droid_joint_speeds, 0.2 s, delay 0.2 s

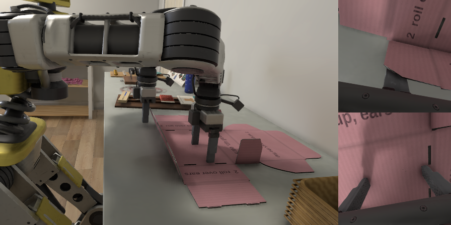R joints 97 29 -110 97 -87 72 -119, 450 -106 795, 2 0 -100, 9 -100 0, 100. L joints 91 41 -103 130 -97 80 -88, 310 118 803, 1 0 -100, 3 -100 0, 0. Torso joints 309. Base. Camera 215 -724 1098, 20 93 -30, 98 -18 8

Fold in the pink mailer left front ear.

[0.00, 0.00, 0.00, 0.00, 0.00, 0.00, 0.00, 0.09, -0.02, -0.06, 0.06, -0.54, -0.09, -0.12, -0.44, 1.00, 0.000, 0.000, 0.000, 0.00]
